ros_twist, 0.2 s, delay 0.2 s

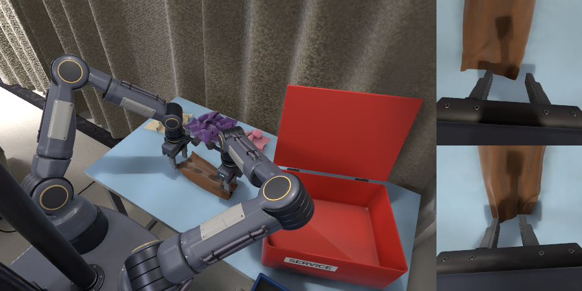R 468 -163 60, 0 0 -100, 100 1 0, 33. L 456 60 57, 1 0 -100, -100 -1 -1, 55. Base. Camera -55 -451 868, 58 38 -72, 55 -84 0

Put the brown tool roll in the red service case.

right_twist: {linear: {x: -0.007, y: 0.001, z: 0.000}, angular: {x: 0.00, y: 0.00, z: 0.00}}
right_gripper: {position: 0.036}
left_twist: {linear: {x: 0.003, y: -0.003, z: 0.000}, angular: {x: 0.00, y: 0.00, z: 0.63}}
left_gripper: {position: 0.055}
cmd_vel: {linear: {x: 0.000, y: 0.000}, angular: {z: 0.00}}
